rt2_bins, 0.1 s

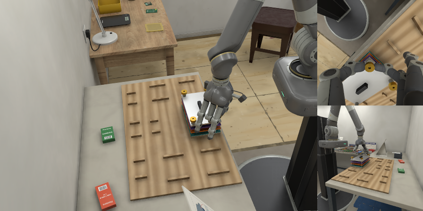R 400 94 99, 0 0 -100, 63 77 0, 19, tips 0 -24 157, 30 99 175, 0 19 159, -30 97 175. Base. Camera 560 1025 966, 6 -76 -65, -100 -2 -7

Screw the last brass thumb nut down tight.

0 128 128 128 128 128 126 222 128 126 129 128 129 128 128 130 129 128 128 128 128 128 128
